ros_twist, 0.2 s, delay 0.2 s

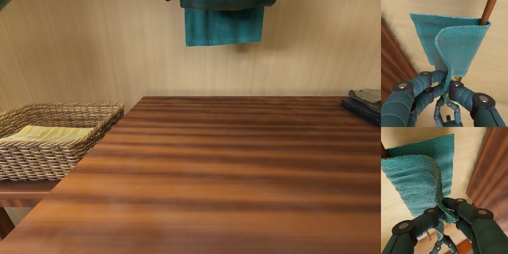R 684 -190 1087, 72 56 -41, -45 -8 -89, 0, tips 0 -6 146, 12 4 147, -12 7 149. L 679 11 1092, 72 -67 -19, 20 -5 98, 0, tips 0 4 146, 12 -8 147, -12 -5 146. Base. Head 0 24. Camera 190 0 957, 91 0 -41, 0 -100 0

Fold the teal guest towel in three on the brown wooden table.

right_twist: {linear: {x: -0.004, y: 0.000, z: 0.112}, angular: {x: 0.10, y: -0.08, z: 0.02}}
right_gripper: {position: 0.000}
right_thumb: {thumb_x: 0.000, thumb_y: 0.000, thumb_z: 0.000}
right_index: {index_x: 0.000, index_y: 0.000, index_z: 0.000}
right_middle: {middle_x: 0.000, middle_y: 0.000, middle_z: 0.000}
left_twist: {linear: {x: -0.004, y: 0.000, z: 0.113}, angular: {x: -0.07, y: -0.04, z: 0.01}}
left_gripper: {position: 0.000}
left_thumb: {thumb_x: 0.000, thumb_y: 0.000, thumb_z: 0.000}
left_index: {index_x: 0.000, index_y: 0.000, index_z: 0.000}
left_middle: {middle_x: 0.000, middle_y: 0.000, middle_z: 0.000}
cmd_vel: {linear: {x: 0.000, y: 0.000}, angular: {z: 0.00}}
head: {pan: 0.00, tilt: 0.00}
